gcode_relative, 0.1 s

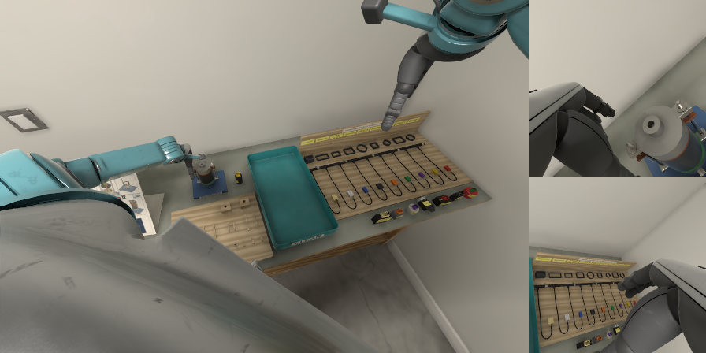R 458 22 577, 0 0 -100, 100 0 0, 96, tips 15 -12 123, 21 106 124, 4 106 125. L 362 580 157, 3 1 -100, -67 -75 -2, 71, tips 15 12 123, 15 -105 124, 7 -44 74. Base. Camera 76 41 781, 51 33 -79, 55 -84 0

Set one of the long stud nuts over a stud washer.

T2 G91 G1 X0.0 Y0.0 Z6.0 A0.0 B0.0 C0.0 S69.3
T2 M100 (thumb) 0.0 -5.1 0.5
T2 M100 (index) 0.0 2.8 0.5
